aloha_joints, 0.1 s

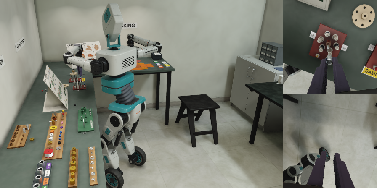R joints 87 109 -70 117 -77 107 -125, 243 -497 182, -6 6 -100, -70 -71 0, 19. L joints 92 -1 -85 62 -90 95 -42, 513 -39 133, -1 0 -100, 97 -26 -1, 14. Torso joints 328. Base. Camera -1164 1577 899, 48 -78 -39, -85 -53 1
[1.609, -0.016, -1.491, 1.075, -1.571, 1.664, -0.740, 0.11, 1.514, 1.901, -1.229, 2.042, -1.349, 1.865, -2.178, 0.15, 0.328, 0.000, 0.000, 0.000]

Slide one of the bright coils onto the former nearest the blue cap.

[1.598, -0.009, -1.496, 1.086, -1.578, 1.650, -0.738, 0.09, 1.514, 1.901, -1.230, 2.042, -1.349, 1.865, -2.178, 0.15, 0.328, 0.000, 0.000, 0.000]
